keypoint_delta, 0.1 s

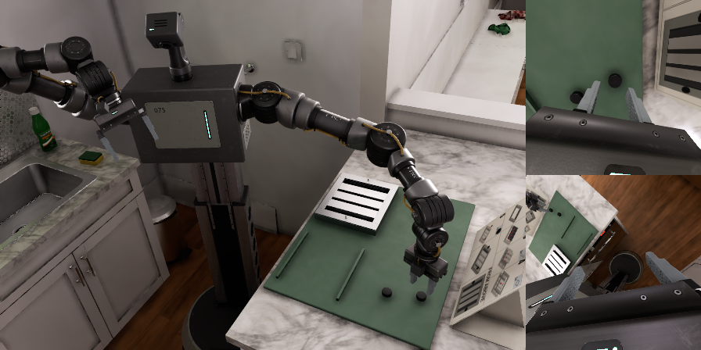R -421 674 1099, 35 90 -26, -88 22 -43, 110. L 356 1108 911, 0 100 0, 62 0 -79, 47. Base. Camera 1184, -6 59 80, 100 10 0

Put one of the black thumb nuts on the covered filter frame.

R500500500 L501510499499501499503501502
